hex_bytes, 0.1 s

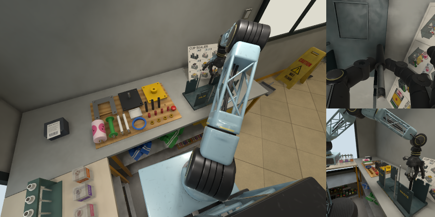R 417 742 913, -1 100 2, -40 -2 91, 12, tips 0 -20 175, 30 95 176, 0 16 177, -30 95 176. Base. Head -19 53. Camera 887, 0 80 60, 100 0 0

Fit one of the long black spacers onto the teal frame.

8017FF839800800800FFF800800800800800800800800800800800800800800800800800
